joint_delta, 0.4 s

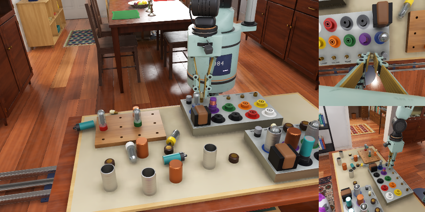R joints 24 35 134 2 11 167, 526 -221 97, 0 0 -100, -22 -98 0, 15. Torso joints 154. Base. Camera 1454 -517 617, -85 11 -52, 15 99 -3

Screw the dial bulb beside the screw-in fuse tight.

R497501499480502504515 B500500500
